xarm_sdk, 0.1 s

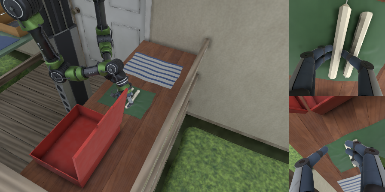R 509 -82 140, -2 1 -100, -98 18 3, 43, tips 0 -31 145, 12 29 147, -12 29 146. L 413 38 25, 1 14 -99, 96 26 5, 20, tips 0 18 144, 12 -17 146, -12 -19 146. Base. Camera 987 -624 973, -37 57 -73, 82 57 4
right.set_servo_cartesian([509.5, -82.2, 140.0, 178.6, 0.0, -100.2])
right.set_gripper_position(290)
right.move_thumb(0.0, -30.9, 145.3)
right.move_index(11.5, 29.3, 146.6)
right.move_middle(-11.5, 29.2, 146.3)
left.set_servo_cartesian([413.0, 38.3, 25.0, 177.4, -7.9, 105.4])
left.set_gripper_position(132)
left.move_thumb(0.0, 18.4, 144.3)
left.move_index(11.5, -17.5, 145.6)
left.move_middle(-11.5, -19.1, 146.1)
base.move(0.0, 0.0, 0.0)

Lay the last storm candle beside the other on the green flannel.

right.set_servo_cartesian([509.4, -82.4, 140.0, 178.6, 0.0, -100.2])
right.set_gripper_position(292)
right.move_thumb(0.0, -31.5, 145.2)
right.move_index(11.5, 29.7, 146.7)
right.move_middle(-11.5, 29.6, 146.4)
left.set_servo_cartesian([412.8, 38.5, 23.8, 177.2, -7.9, 105.5])
left.set_gripper_position(151)
left.move_thumb(0.0, 20.4, 144.3)
left.move_index(11.5, -19.4, 145.6)
left.move_middle(-11.5, -21.1, 146.1)
